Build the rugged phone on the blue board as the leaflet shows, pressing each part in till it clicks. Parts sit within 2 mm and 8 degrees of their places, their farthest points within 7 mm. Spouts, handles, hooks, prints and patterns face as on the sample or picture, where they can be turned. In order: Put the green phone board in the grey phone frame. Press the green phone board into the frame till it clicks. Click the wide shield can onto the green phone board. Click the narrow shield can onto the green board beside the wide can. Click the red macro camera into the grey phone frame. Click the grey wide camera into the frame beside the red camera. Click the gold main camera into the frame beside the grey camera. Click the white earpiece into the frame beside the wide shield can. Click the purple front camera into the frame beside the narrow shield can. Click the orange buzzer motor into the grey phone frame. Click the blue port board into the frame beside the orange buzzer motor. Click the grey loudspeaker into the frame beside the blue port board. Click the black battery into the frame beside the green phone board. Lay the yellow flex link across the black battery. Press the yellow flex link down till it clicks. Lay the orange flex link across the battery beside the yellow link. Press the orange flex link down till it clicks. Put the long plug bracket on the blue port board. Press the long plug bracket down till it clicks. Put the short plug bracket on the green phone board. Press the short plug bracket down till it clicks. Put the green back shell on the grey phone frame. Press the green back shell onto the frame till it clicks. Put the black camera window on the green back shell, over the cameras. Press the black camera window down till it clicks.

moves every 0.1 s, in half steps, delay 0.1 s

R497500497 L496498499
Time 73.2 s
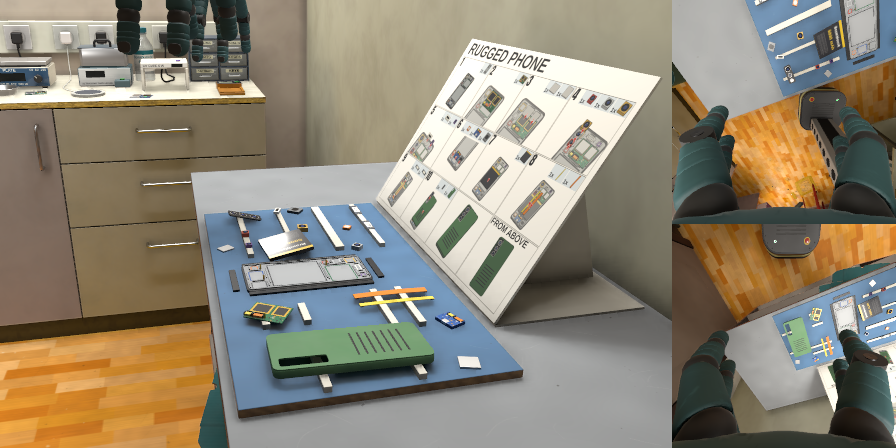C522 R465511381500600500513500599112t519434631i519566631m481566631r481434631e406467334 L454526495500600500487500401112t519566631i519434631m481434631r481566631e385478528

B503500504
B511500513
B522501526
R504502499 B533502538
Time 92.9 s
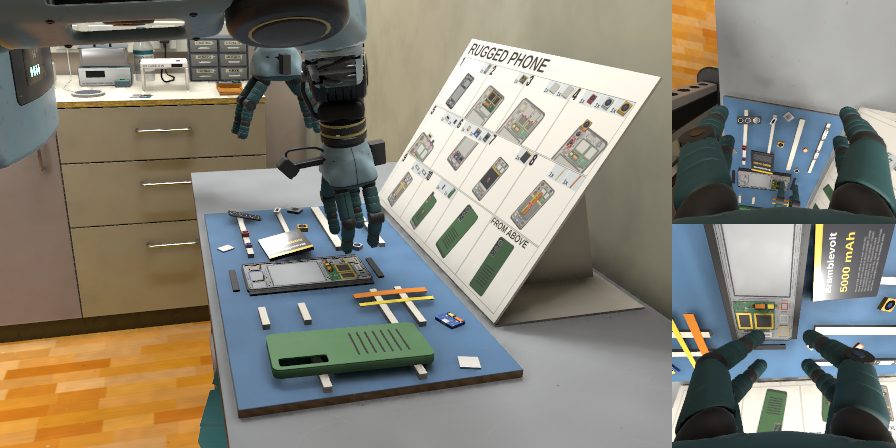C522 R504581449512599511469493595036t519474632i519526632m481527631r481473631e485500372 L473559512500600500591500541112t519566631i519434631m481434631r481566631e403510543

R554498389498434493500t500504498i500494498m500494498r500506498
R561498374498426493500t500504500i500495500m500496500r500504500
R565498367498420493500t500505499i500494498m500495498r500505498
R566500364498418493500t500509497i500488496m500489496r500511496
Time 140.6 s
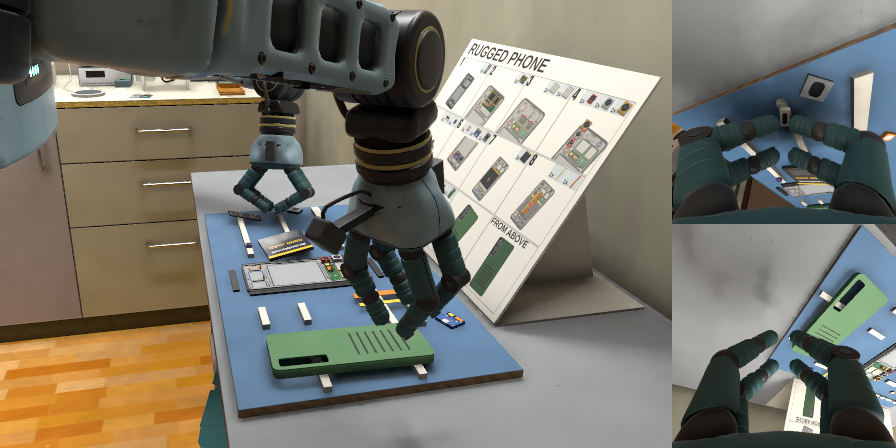C522 R512568371514598513431500572012t518486631i519514631m481514631r481486631e456498305 L472592490497597474599500486008t519512609i519488610m481488609r481512609e408524540

hold
Lt500495500i500505500m500505500r500495500
Lt500499500i500501500
Lt500498498i500503498m500502498r500498498
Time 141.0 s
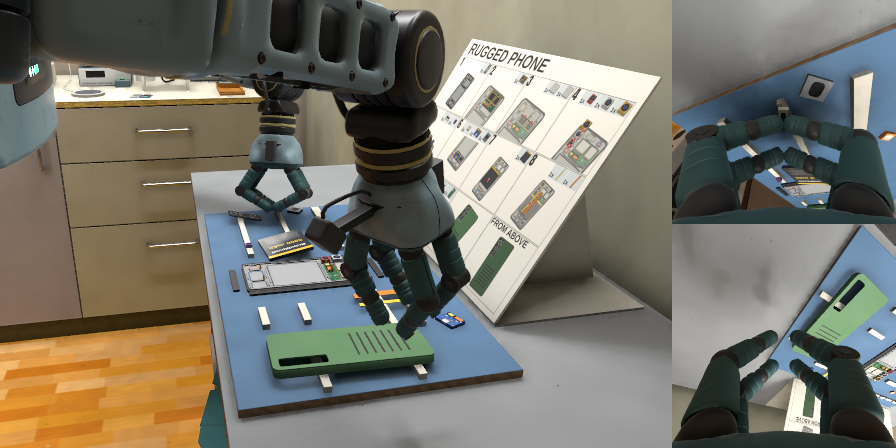C522 R512568371514598513431500572012t518486631i519514631m481514631r481486631e456498305 L472592490497597474599500486000t519507610i519491610m481493609r481507609e408524540

Lt500497497i500504496m500503497r500497497
Lt500497498i500505497
L498500499i500504498m500502499
Lt500498499r500499500
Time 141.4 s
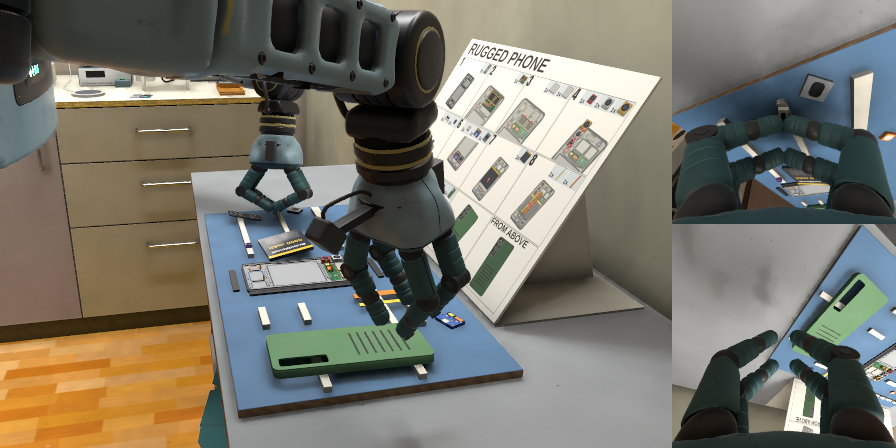C522 R512568371514598513431500572012t518486631i519514631m481514631r481486631e457498305 L472592490497597474599500486000t519507609i519491609m481494608r481506608e408524540

Lr500499499
hold
hold
L498492499
L499482497
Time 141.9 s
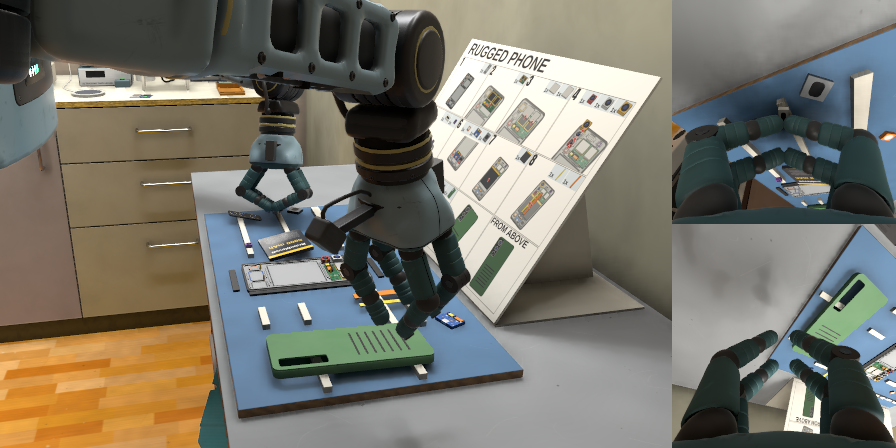C522 R512568371514598513431500572012t518486631i519514631m481514631r481486631e457498305 L472592490497597474599500486000t519507609i519492609m481494608r481507608e408524540

L502470492500498500500
L509464484500496500500
L519472466500492500500
L533482448500490500500
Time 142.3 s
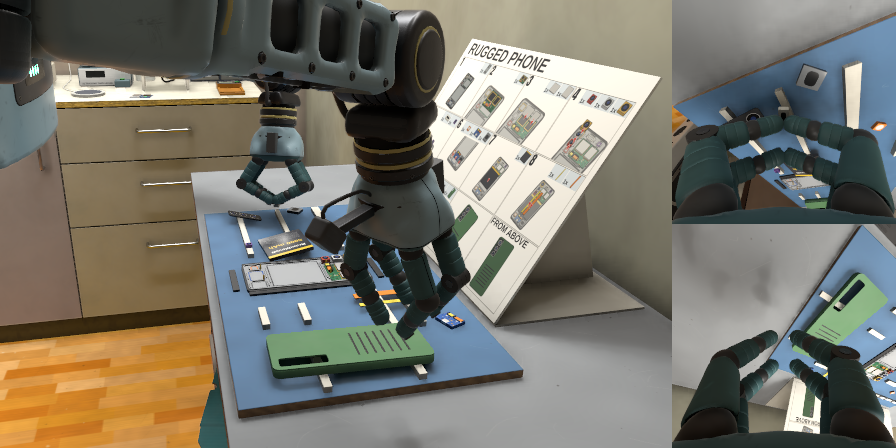C522 R512568371514598513431500572012t518486631i519514631m481514631r481486631e456498305 L474587488497597474599500488000t519507609i519492610m481494608r481507608e409524539

L549492425500484500500
L561496406500480500500e583522455
L570498392500476500500e593522443
L573498387501476498500
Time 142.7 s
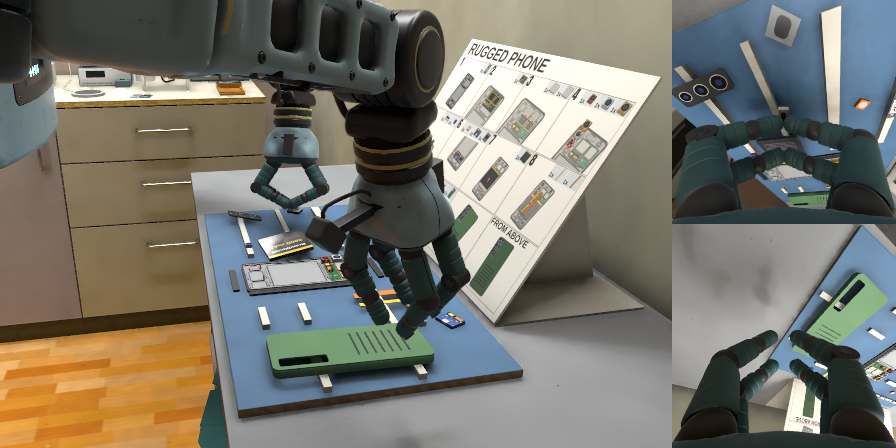C522 R512568371514598513431500572012t518486631i519514631m481514631r481486631e457498305 L481587477498597474600500496000t519507609i519492610m481494608r481507608e417526535

L575498383501474498500
L575498383501474498500
L575500383501474498500t500497498r500498499
L573502387499476497500i500504497r500497499
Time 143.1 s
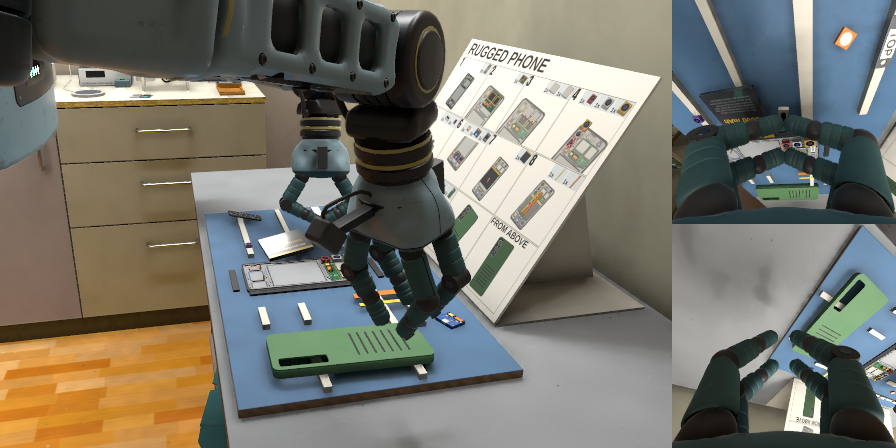C522 R512568371514598513431500572012t518486631i519514631m481514631r481486631e456498305 L493587459502597475600501509000t519507609i519492610m481494608r481507608e432529524

L565506399499478497500i500505497
L555510412499480497500m500502498r500497498
L541512435499484497500
L526512456
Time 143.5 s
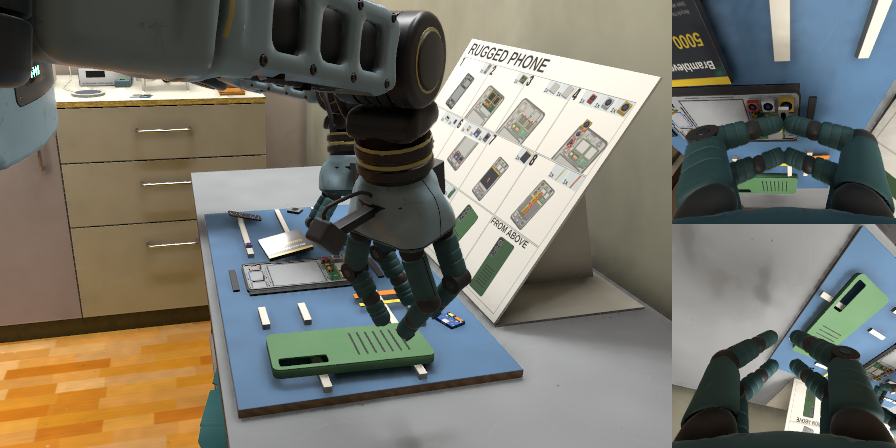C522 R512568370514598513431500572012t518486631i519514631m481514631r481486631e456498305 L504588443505597475598501521000t519507609i519492610m481494608r481506608e443531510

L515508478501494498500
L505504491i500504497m500502499r500498499
Lr500499499
hold
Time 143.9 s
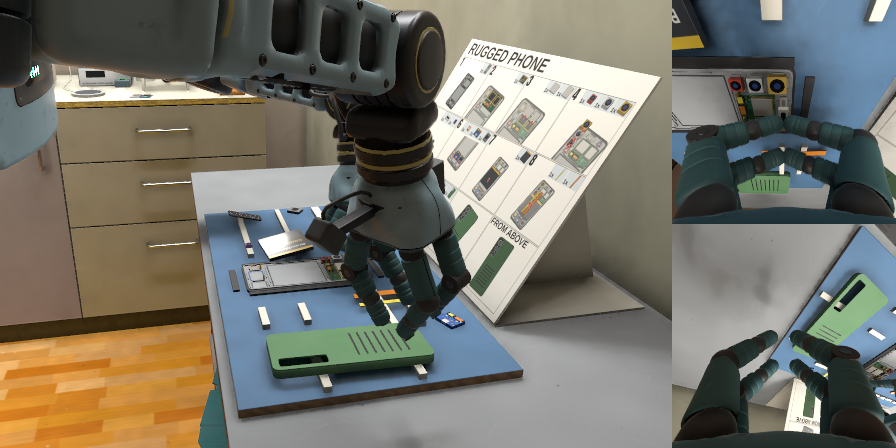C522 R512568370514598513431500572012t518486631i519514631m481514631r481486631e456498305 L507589439506597475597500524000t519507609i519492610m481494608r481506608e446532504

Lm500501499
hold
L497500501
L497504501
L497508503498498499500
L497512503
L497514503
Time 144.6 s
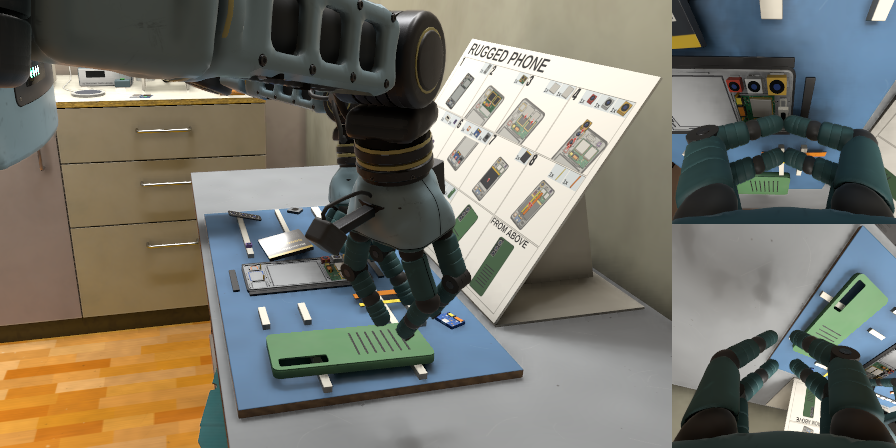C522 R512568370514598513431500572012t518486631i519514631m481514631r481486631e456498305 L507590439506597475597500525000t519507609i519492610m481493608r481507608e446532504

L497514501500498500500
L497512501
L497508501
L497508501
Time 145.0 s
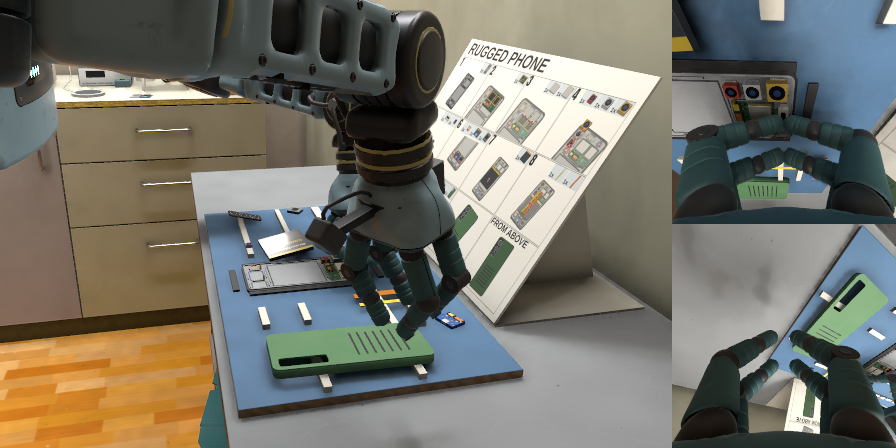C522 R512568370514598513431500572012t518486631i519514631m481514631r481486631e456498305 L507592439506597475597500526000t519507609i519492610m481493608r481507608e446533504

L497508501
L497510501
hold
L497510501
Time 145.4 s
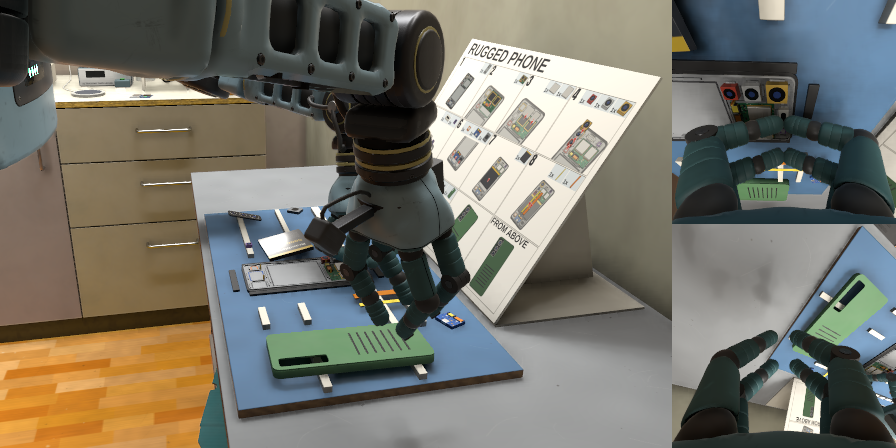C522 R512568370514598513431500572012t518486631i519514631m481514631r481486631e456498305 L507593439507597475597500526000t519507609i519491609m481493608r481507608e446533503

Lt500498499m500502499r500498499
hold
Lt500497499i500505498m500503498r500497498
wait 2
L499512502
L499514502
L497518501
L497520501
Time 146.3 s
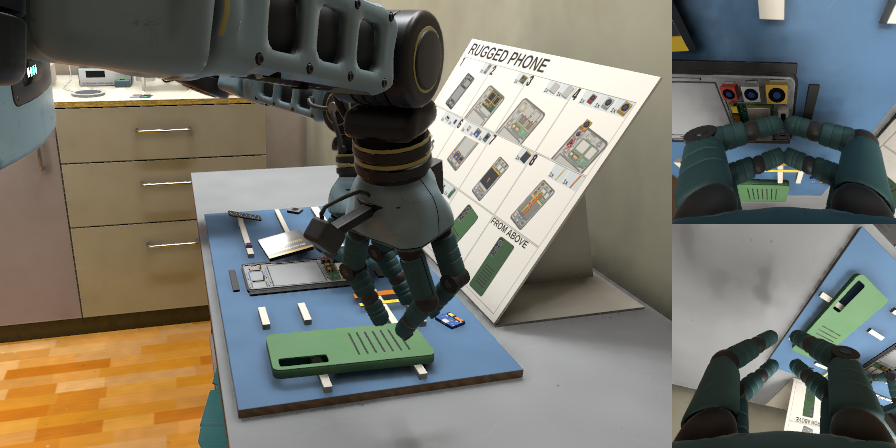C522 R512568370514598513431500572012t518486631i519514631m481514631r481486631e457498306 L507593439507597476597500526000t519507608i519491608m481494608r481506608e446533503

hold
hold
hold
L497522503
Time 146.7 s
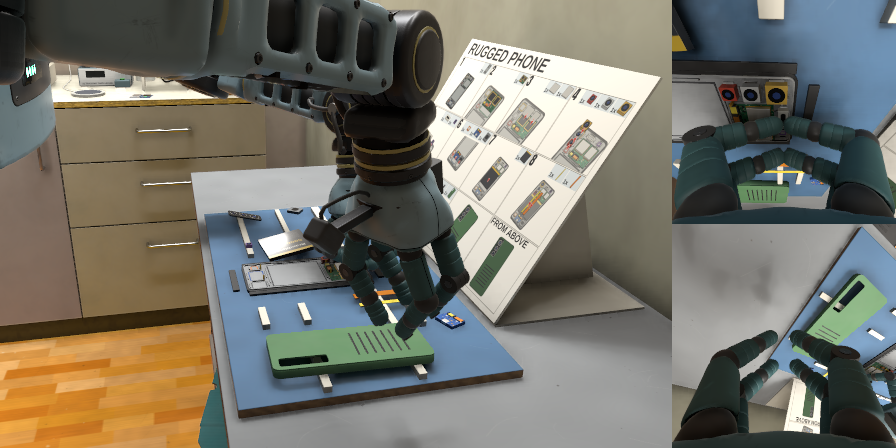C522 R512568370514598513431500572012t518486631i519514631m481514631r481486631e457498306 L507593439507597476597500526000t519507607i519491607m481494608r481506608e446533503

L497524503
L497528503
L497528503
L497528503
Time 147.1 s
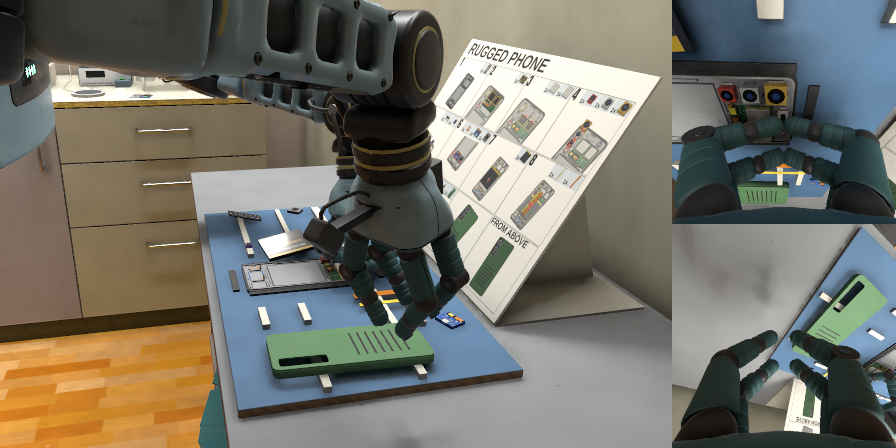C522 R512568370514598514431500572012t518486631i519514631m481514631r481486631e457498306 L507594439507597476597499526000t519507607i519491607m481494608r481506608e446533502

hold
hold
L497510503t500499500i500503500m500501499r500499499
L497496503t500500501i500500501m500501500r500501500
L497492503t500502500i500498500m500498500r500502500
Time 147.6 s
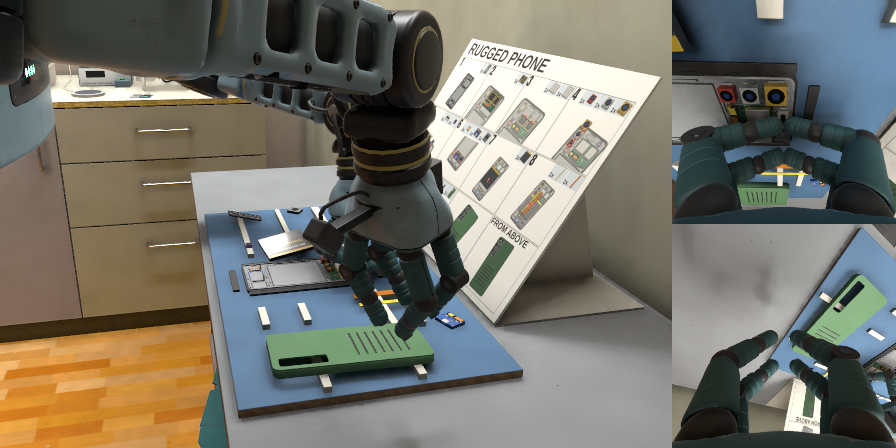C522 R512568370514598513431500572012t518486631i519514631m481514631r481486631e457498306 L507594439506597477597500526000t519507606i519491606m481493608r481507608e446533502

L497490503
L496488501
L494484500
L494474500
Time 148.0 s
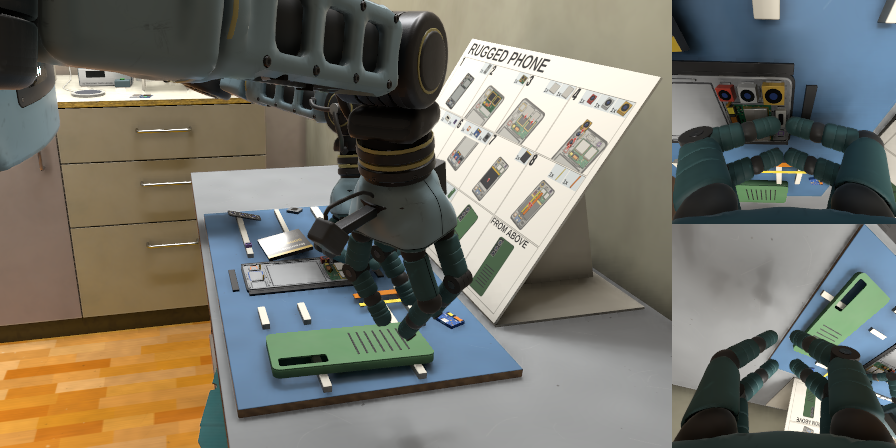C522 R513568371514598513431500572012t518486631i519514631m481514631r481486631e456498305 L507593439506597475597500526004t519509607i519489607m481492608r481508608e446533503

L495468503t500501501i500499500m500497500r500503500
L488464505t500502502i500500502
L478462510i500500502m500497501r500503501
L452468518500502500500i500500502
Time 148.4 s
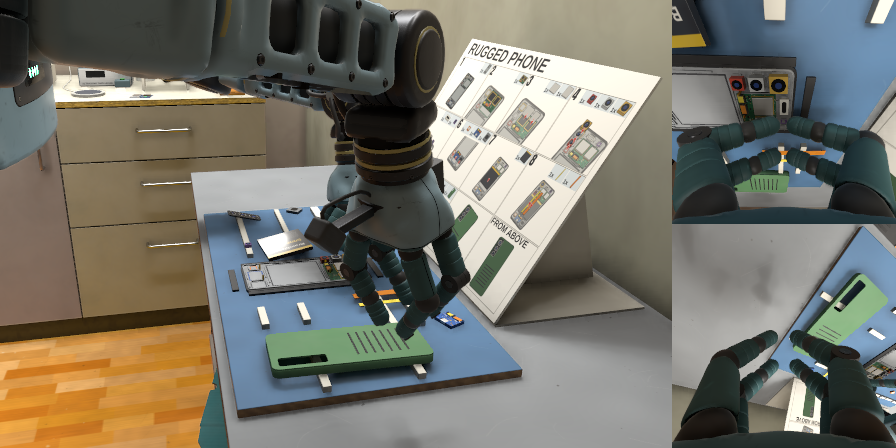C522 R512568370514598513431500572012t518486631i519514631m481514631r481486631e456498305 L506588439507597475597500526005t519510608i519489607m481490608r481510608e446532505

L426478527t500501501
L403490534
L387496540
L380500542499502502500
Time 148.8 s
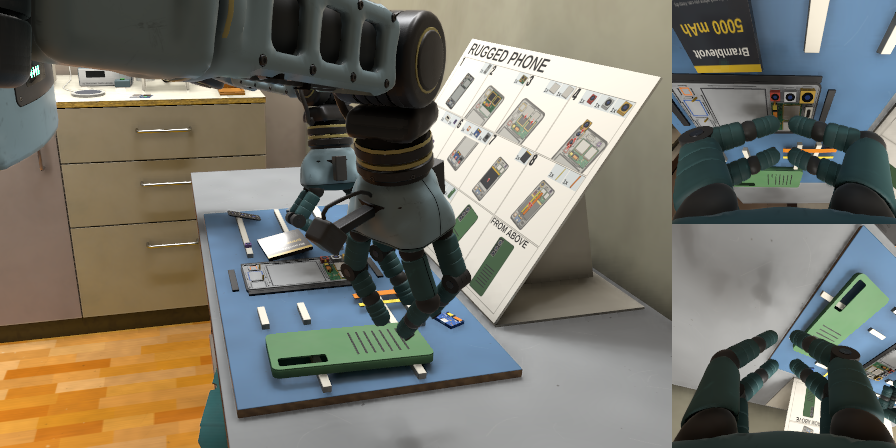C522 R512568370514598514431500572012t518486631i519514631m481514631r481486631e456498305 L493585444508597475597499525007t519511609i519489609m481488609r481511609e439531516

L377500543
L382502542
L391502539499502502500
L413502531
